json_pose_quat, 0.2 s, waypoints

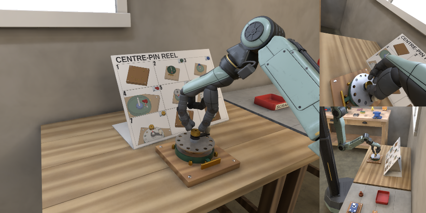R 447 -102 108, 0 0 -100, 98 20 0, 14, tips 20 40 148, 31 73 150, 8 72 149, -13 48 80. Base. Camera 198 364 365, 58 -72 -37, -77 -63 1
{"arm": {"position": [0.447, -0.102, 0.108], "rotation": [0.001, 0.633, 0.774, 0.000], "gripper": 0.014, "thumb": [0.020, 0.040, 0.148], "index": [0.031, 0.073, 0.150], "middle": [0.008, 0.072, 0.149], "ring": [-0.013, 0.048, 0.080]}, "base": [0.000, 0.000, 0.000]}

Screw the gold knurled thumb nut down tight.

{"arm": {"position": [0.447, -0.103, 0.104], "rotation": [0.001, 0.567, 0.824, 0.001], "gripper": 0.013, "index": [0.031, 0.072, 0.150], "ring": [-0.013, 0.049, 0.079]}}
